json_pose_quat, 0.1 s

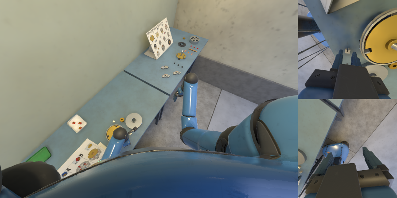R 475 -324 179, 0 0 -100, 0 -100 0, 94. L 262 123 46, 0 0 -100, 96 28 0, 29. Base. Camera 97 -11 895, 50 -8 -86, -17 -99 0
{"right": {"position": [0.475, -0.324, 0.179], "rotation": [0.000, 1.000, 0.000, 0.001], "gripper": 0.094}, "left": {"position": [0.262, 0.123, 0.046], "rotation": [0.001, 0.598, 0.801, 0.000], "gripper": 0.029}, "base": [0.000, 0.000, 0.000]}

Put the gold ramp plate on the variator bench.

{"left": {"position": [0.265, 0.126, 0.074], "rotation": [0.001, 0.597, 0.802, 0.000], "gripper": 0.039}}
